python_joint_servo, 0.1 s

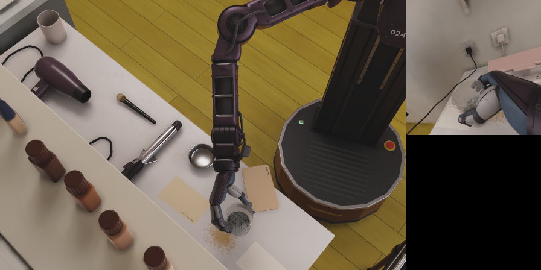R joints 76 56 -110 74 -79 -11 -116, 643 -276 104, 48 75 -45, 84 -54 0, 57, tips 13 5 105, 18 74 106, 3 75 105, -11 74 102, -23 71 92. Torso joints 700. Camera 992 -213 1192, -44 -18 -88, -32 95 -3
arm.servo_j([1.327, 0.985, -1.912, 1.300, -1.380, -0.191, -2.031])
arm.gripper.move(0.057)
arm.move_thumb(0.013, 0.005, 0.105)
arm.move_index(0.018, 0.074, 0.106)
arm.move_middle(0.003, 0.075, 0.105)
arm.move_ring(-0.011, 0.074, 0.102)
arm.move_little(-0.023, 0.071, 0.092)
torso.move(0.700)

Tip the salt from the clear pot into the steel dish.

arm.servo_j([1.304, 0.979, -1.896, 1.284, -1.422, -0.195, -1.997])
arm.gripper.move(0.043)
arm.move_thumb(0.013, 0.021, 0.104)
arm.move_index(0.018, 0.065, 0.106)
arm.move_middle(0.003, 0.070, 0.104)
arm.move_ring(-0.010, 0.071, 0.102)
arm.move_little(-0.023, 0.072, 0.092)
torso.move(0.727)
